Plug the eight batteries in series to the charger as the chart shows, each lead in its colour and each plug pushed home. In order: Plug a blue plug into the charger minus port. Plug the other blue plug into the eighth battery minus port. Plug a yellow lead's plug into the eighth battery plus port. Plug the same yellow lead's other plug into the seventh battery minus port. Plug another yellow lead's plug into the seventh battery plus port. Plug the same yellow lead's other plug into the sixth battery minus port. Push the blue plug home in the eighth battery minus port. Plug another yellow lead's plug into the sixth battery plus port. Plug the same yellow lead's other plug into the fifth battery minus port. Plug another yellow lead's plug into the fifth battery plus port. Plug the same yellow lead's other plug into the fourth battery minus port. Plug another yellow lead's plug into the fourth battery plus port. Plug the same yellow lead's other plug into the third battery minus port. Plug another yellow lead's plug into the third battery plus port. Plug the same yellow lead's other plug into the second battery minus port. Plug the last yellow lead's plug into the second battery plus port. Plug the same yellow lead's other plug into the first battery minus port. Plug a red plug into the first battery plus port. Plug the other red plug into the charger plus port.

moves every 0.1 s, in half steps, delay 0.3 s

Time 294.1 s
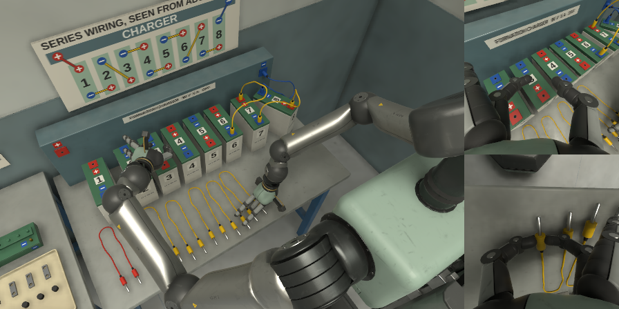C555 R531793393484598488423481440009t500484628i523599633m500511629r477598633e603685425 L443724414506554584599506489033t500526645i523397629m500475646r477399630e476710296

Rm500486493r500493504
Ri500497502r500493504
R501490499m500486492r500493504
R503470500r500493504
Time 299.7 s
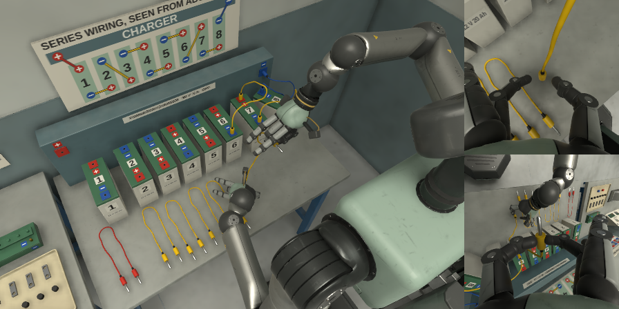C555 R531689392457587474426450455009t500485628i523587641m500511630r477578644e629636440 L516775403507580559598505482033t500526645i523397629m500475646r477399630e526733284

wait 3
L501504499506502500500
L503510500514502499500
L501512501516500501500
L502512504513500501500e497496483
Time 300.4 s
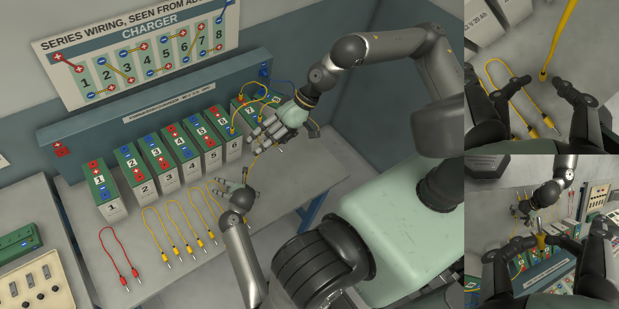C555 R531689393457587474426450455009t500485628i523587641m500511630r477578644e629636440 L516775404507580560598505482033t500526645i523397629m500475646r477399630e526733284

L502514510e494498497
L502516513503500500500
hold
hold
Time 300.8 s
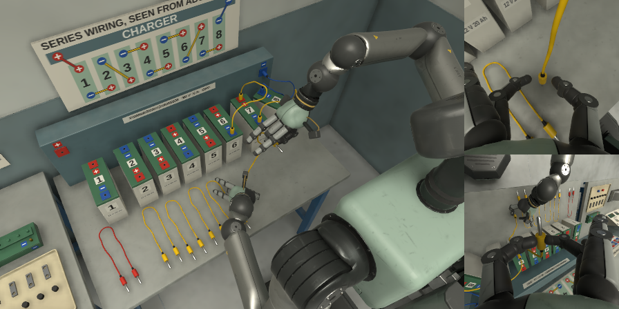C555 R531689392457587474426450455009t500485628i523587641m500511630r477578644e629636440 L516779405507574567598507482033t500526645i523397629m500475646r477399630e525732279

hold
Lt500499500m500501500
Lt500496500m500504500
hold
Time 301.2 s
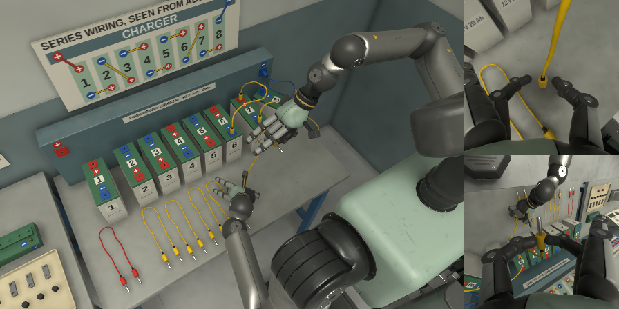C555 R531689393457587474426450455009t500485628i523587641m500511630r477578644e629636440 L516780406508573567598507482033t500526645i523397629m500475646r477399630e525732280

Lt500496500m500504500
Lt500496500m500504500
Lt500496500m500504500
Lt500496500m500504500
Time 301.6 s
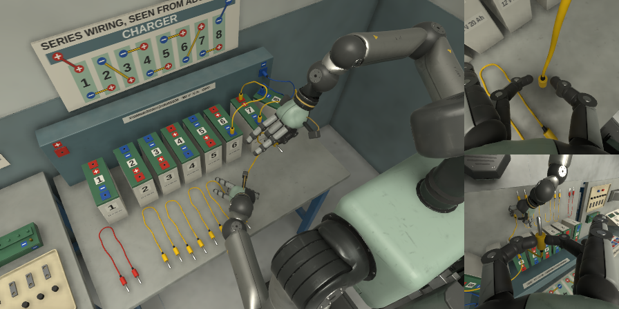C555 R531689393457587474426450455009t500485628i523587641m500511630r477578644e629636440 L516780406508573567598507482026t500523645i523397629m500479646r477399630e525732280

Lt500496500m500504500
Lt500496500m500504500
Rt500508496m500485491r500499501 Lt500496500m500504500
Lt500496500m500504500
Lt500501500m500501500
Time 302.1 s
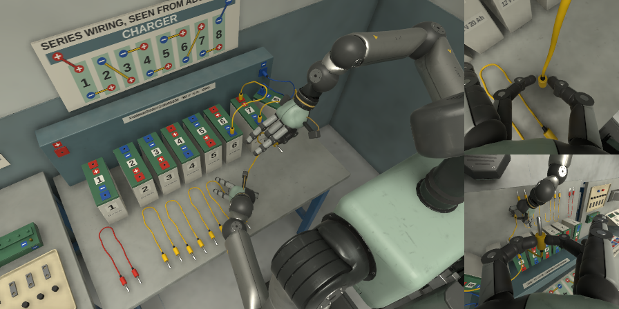C555 R531689393457587474426450455009t500485628i523587641m500511630r477578644e629636440 L516780406508573567598507482018t500519644i523397629m500483646r477399630e525732280

Lt500492497i500503502m500513494r500501500
Lt500484493i500506505m500525487r500503503
Lt500478489i500506505m500532481r500506505
Li500506505m500530483r500506505
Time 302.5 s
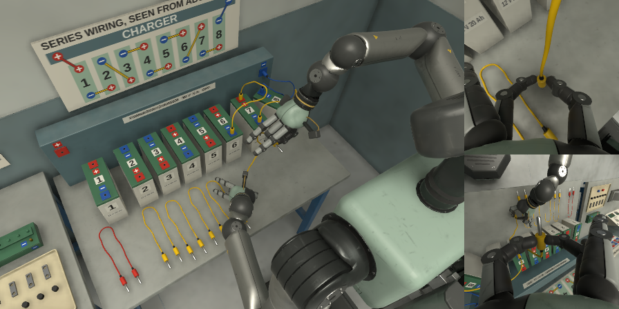C555 R531689393457587474426450455009t500485628i523587641m500511630r477578645e629636440 L516780406508573567598507482013t500516645i523397629m500485647r477399630e525732280

Lt500479489i500506505r500507505
Lt500479490i500507505r500506504
Li500507504m500530483r500504503
Li500506504r500505503
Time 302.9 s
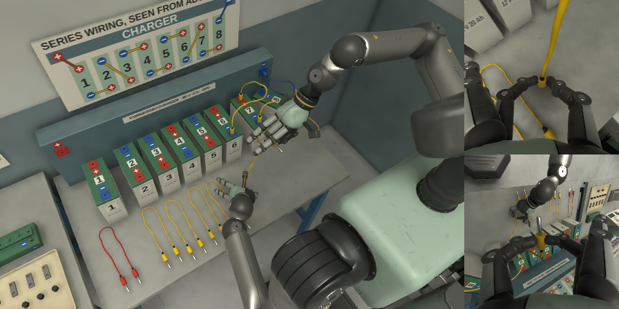C555 R531689393457587474426450455009t500485628i523587641m500511630r477577645e629636440 L516780406508573567598507482009t500515644i523404635m500488645r477405636e525732280

Li500507504r500505503
Li500507504r500502501
Li500505503r500503501
Li500504502r500503501
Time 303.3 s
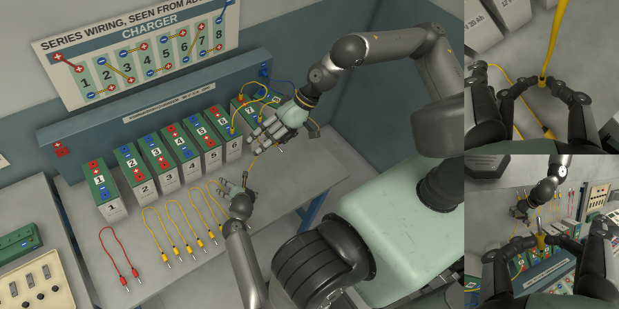C555 R531689393457587474426450455009t500485628i523587641m500511630r477577645e629636440 L516780406508573567598507482009t500515644i523412640m500488645r477410639e525732280

hold
R501500499500500503500 L501496499r500505502
R502510507502494510500 L501478499i500502501r500505503
R502520518505488518500 L500456500500498500500
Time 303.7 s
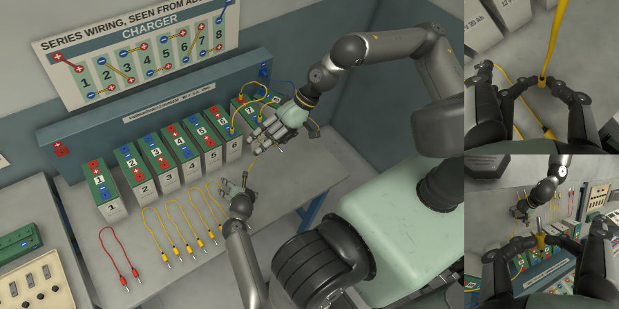C555 R531689393457587474426450455009t500485628i523587641m500511630r477577645e629636440 L516780406508573567598507482009t500515644i523418644m500488645r477416642e525732280

R504530531509484525500 L494436500501496501500
R504538537511480529500 L486424498503496500500
R504540537513478533500 L474414498504492501500
R503542535514480535500 L466404498506490503500
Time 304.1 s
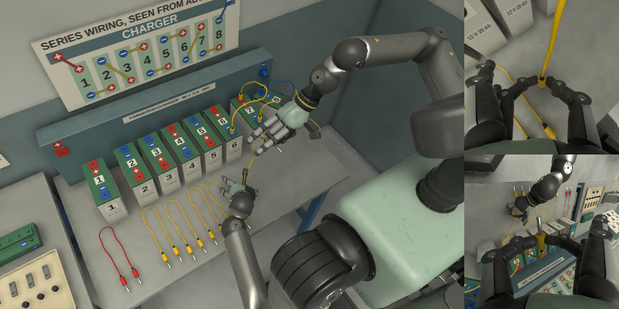C555 R531692395451583474434445449009t500485628i523587641m500511630r477577645e633639441 L516774406507573568598507483009t500515644i523420645m500488645r477421645e526732280

R503542535515480533500 L460402502509488502500i500501500r500499499
R501542537517482535500 L455402507509488502500
R500540535518482536500 L451410523507488501500
R500542535520484535500 L448420542509486502500i500501500m500530484r500501500
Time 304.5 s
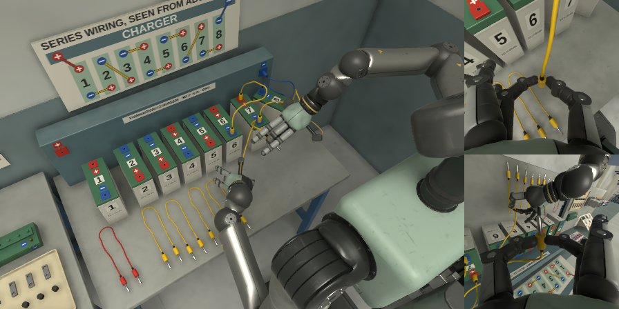C555 R531701404436572472457437435009t500485628i523587641m500511630r477577645e648651440 L509754406501571571599509489009t500515644i523421645m500488645r477422645e525733283

R500544538520486535500 L443436562509486502500
R500542535520486535500 L443452573509488502500e463488564
R500542535523488535500 L442462583510488501500e455484554
R500542535524490536500 L442472586511488502500e452480549
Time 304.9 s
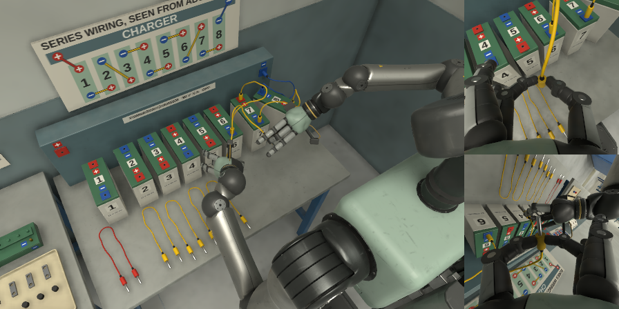C555 R531710412423558472482439423009t500485628i523587641m500511630r477577645e660662437 L498736413493566575599511500009t500515644i523422645m500488645r477422645e521733295

R501542534525490534500 L444476587510488504500e450478549
R500542535525492534500 L445476588510488504500e451472553
R500542535525494534500 L445476588511488502500e454468556
R500542535525496534500 L448478588511488502500e460466558
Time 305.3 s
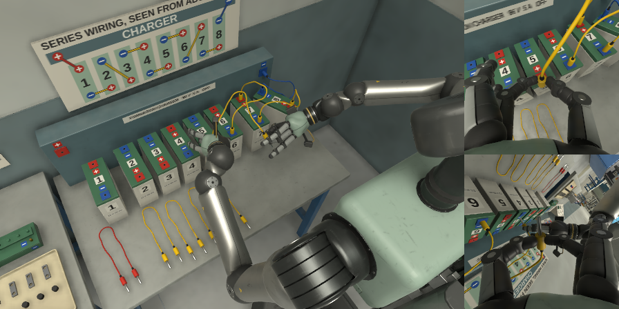C555 R531719420413541473504451413009t500485628i523587641m500511630r477577645e667671432 L486729432486561578599512509009t500515644i523423645m500488645r477422645e512729308

R498540534525496534500 L464486592510488501500e469464563
R498540534524498533500 L487494597509490502500
R498540534525500532500 L515506596
R500538533524502530500 L539516588
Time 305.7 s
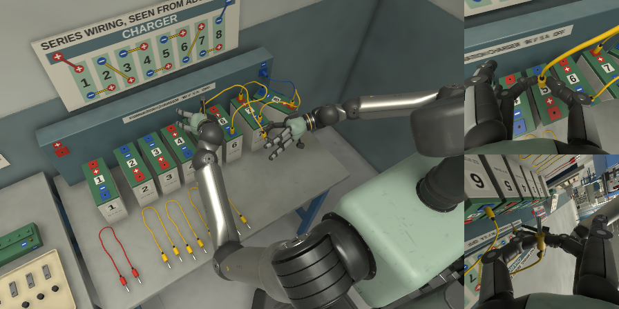C555 R530728429406523475518471406009t500485628i523587641m500511630r477577645e668679429 L475725452478555580598512518009t500515644i523423645m500488645r477422645e503723320

R500532524521504525500 L551522580
R501522517516504518500 L551524569
R499508507509502511500 L538526544e517476540
L526528522e509486522
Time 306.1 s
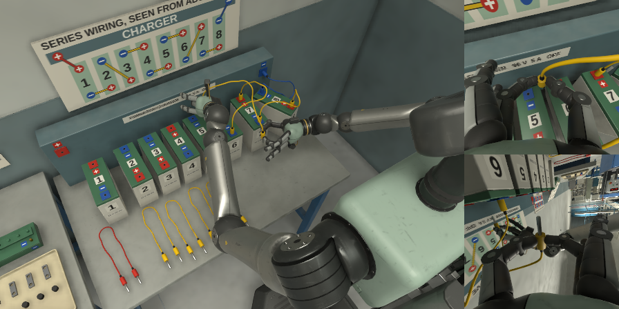C555 R530737437403505478522493403009t500485628i523587641m500511630r477577645e663689426 L479727473475553581597512522009t500514644i523423645m500488645r477422645e502715336

R497498497 L512518505
L504506498501500499500
hold
hold
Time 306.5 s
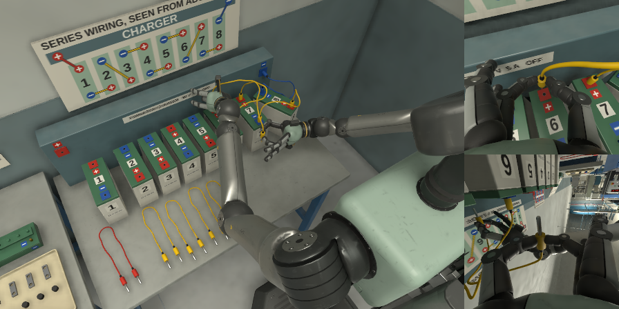C555 R530739438402499479521500402009t500485628i523587641m500511630r477577645e660693424 L486733482475553581597513522009t500514644i523423645m500488645r477422645e506711344

hold
hold
R498498496 L500500494
R496498496
L498498496
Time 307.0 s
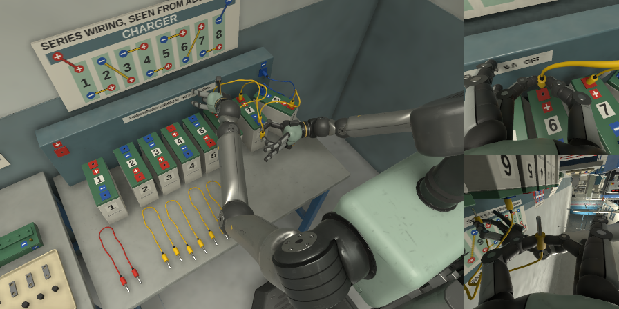C555 R530739438402499479521500402009t500485628i523587641m500511630r477577645e660693424 L487733482475552581597512522009t500514644i523423645m500488645r477422645e506711344

hold
hold
L503512494497500500500
L505524491496498499500
L505528491
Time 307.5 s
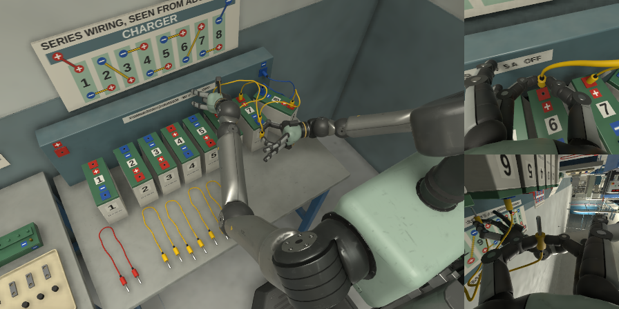C555 R530739438402499479521500402009t500485628i523587641m500511630r477577645e660693424 L486733482475553581597512522009t500514644i523423645m500488645r477422645e506711344

L501522496500500500500
L498522496
R500498497 L496526496
L496532496
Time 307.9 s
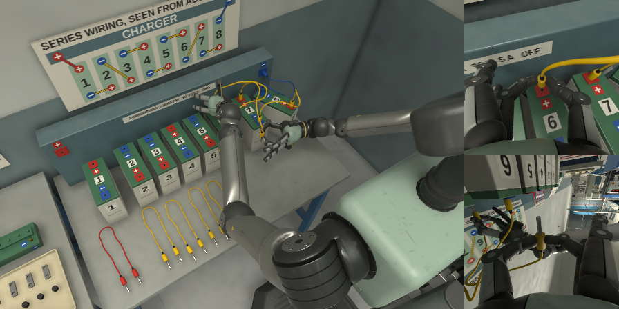C555 R530739438402499479521500402009t500485628i523587641m500511630r477577645e660693424 L487737481474554580597512522009t500514644i523423645m500488645r477422645e507712344

L496534496
L497538494
L497540494
L497536494
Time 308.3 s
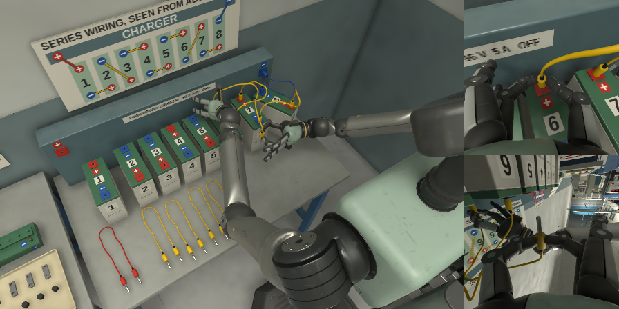C555 R530739438402499479521500402009t500485628i523587641m500511630r477577645e660693424 L487742481475554580597512522009t500514644i523423645m500488646r477422645e508712344

hold
hold
L498510496t500485493m500524488
L498502496t500495498m500509497
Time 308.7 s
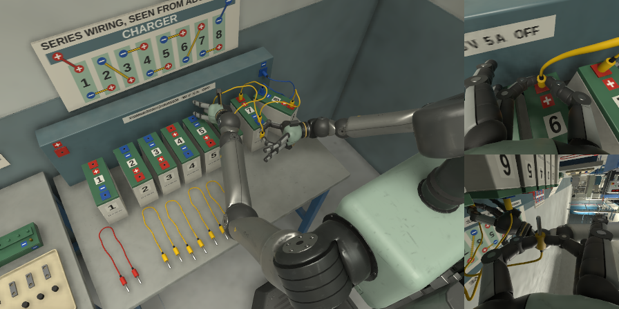C555 R530739438402499479521500402009t500485628i523587641m500511630r477577645e659693424 L487746481475553581597512522009t500514644i523423645m500487646r477422645e509712344

L500502497t500501500m500500501
L500500494m500499500
L503490479t500501500e490506485
R497498494 L507478463t500499500m500502499
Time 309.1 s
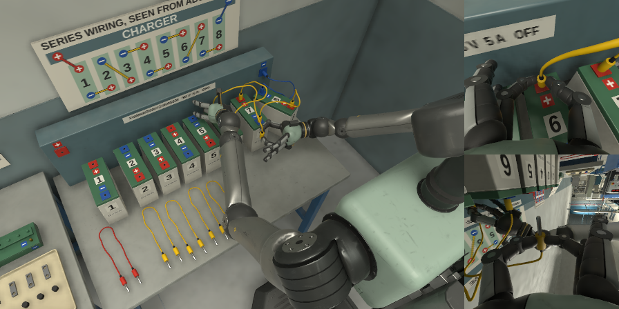C555 R530739438402499479521500402009t500485628i523587641m500511630r477577645e659693424 L487746481475554580597512522010t500515644i523423645m500487646r477422645e509712344

R482496484 L504466452t500502500i500497499m500499499r500497499
R465496473 L491462445t500506500i500487493m500494500r500487493
R449498467e461510504 L468460435499500499500t500506501i500486492r500483491
R443500464 L450458421497498494500t500506501i500486492r500482488
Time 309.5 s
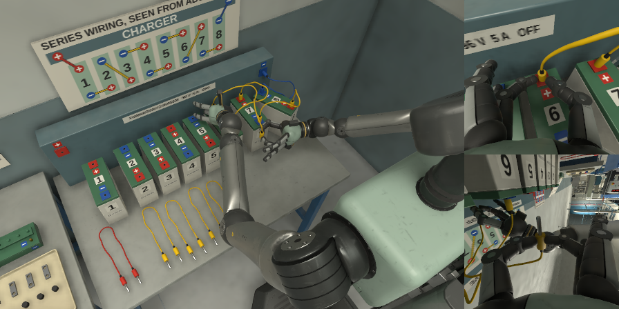C555 R529739438402500479521500402009t500485628i523587641m500511630r477577645e660693424 L488744476475554580597512522012t500515644i523423645m500486646r477422645e507715340

R448498468 L464460404497498494500i500488492m500497501r500487491
R464498475 L491466389497498494500i500490493r500495496e503532423
R482498484 L524476386496498496500i500492494r500493494e514532417
L544484385496498496500r500496496e526532415
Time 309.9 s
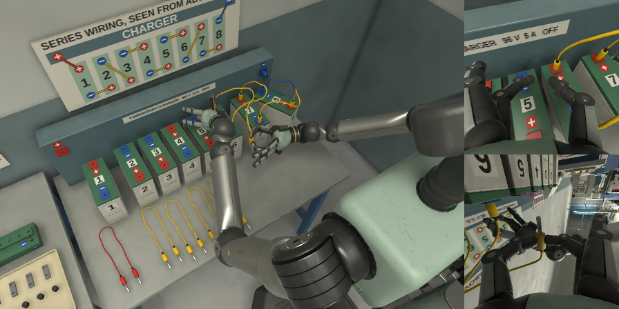C555 R518739431402499479521500402009t500485628i523587641m500511630r477577645e653695425 L481735461475556579597510523023t500521644i523408637m500480646r477404635e504720328

R501498499 L554490389497500494500i500497497r500497497e534530417
L557490392497498494500i500499499
L573488409496498496500
L591486434496498496500r500499499e482496448
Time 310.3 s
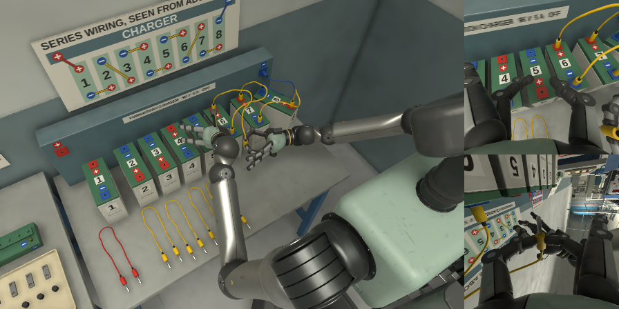C555 R515739429402499479521500402009t500485628i523587641m500511630r477577645e649697424 L487731437476559577597508524026t500522645i523398630m500479647r477399631e507727310

L602484469497498494500e427474487
L602486499e395456534
L578492510497500497500e414456554
L554496506497500497500
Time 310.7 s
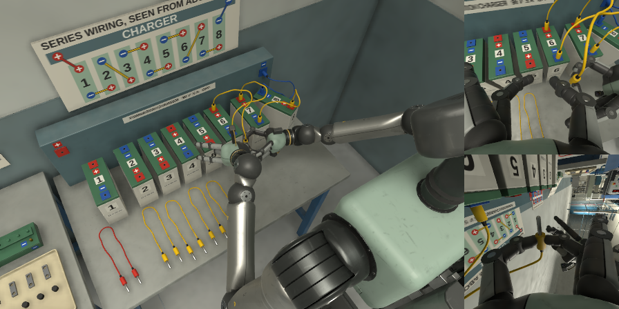C555 R515739429402499479521500402009t500485628i523587641m500511630r477577645e649697424 L504728419477561576597504525026t500522645i523397629m500479647r477398629e509730294

L531496502
hold
L506498497
hold
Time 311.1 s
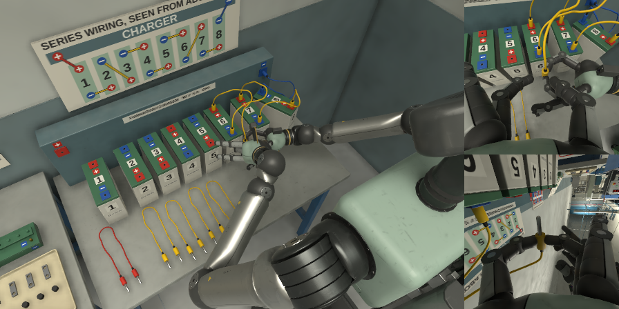C555 R514739429402500479521500402009t500485628i523587641m500511630r477577645e649697424 L518727420478563574596503526026t500522645i523397629m500479647r477398629e489720302

hold
hold
L503500500
hold
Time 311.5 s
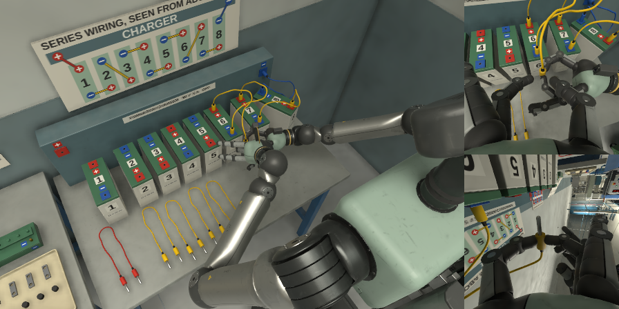C555 R515739429402500479521500402009t500485628i523587641m500511630r477577645e649697424 L519727420478563574597503526026t500522645i523397629m500479647r477397629e489719303

hold
hold
L497508506497500497500
L496516513493500496500
L498520514491500495500
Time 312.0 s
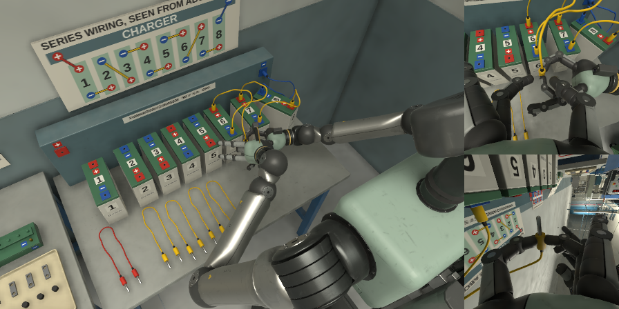C555 R515739429402500479521500402009t500485628i523587641m500511630r477577645e649697424 L519727421478563574597503526026t500522645i523397629m500479647r477397629e489719303

L496516510494500495500
L496510504
hold
hold
